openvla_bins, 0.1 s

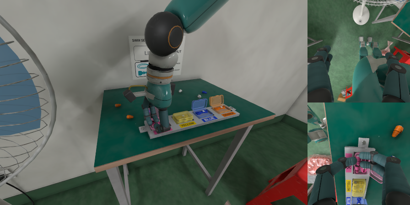R 2 70 336, -7 84 54, -44 -51 74, 5, tips 0 -13 129, 12 9 131, -12 10 131. L -227 -7 -124, 0 86 51, 70 -37 61, 126, tips 0 75 145, 12 -74 147, -12 -74 147. Base. Head -45 31. Camera 248, 0 -86 -51

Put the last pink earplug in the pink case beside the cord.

128 128 128 128 128 128 7 128 127 128 128 128 128 128 129 129 128 128 128 128 128 128 255 128 128 128 128 128 128 128 128 128 128 128 128 128 128
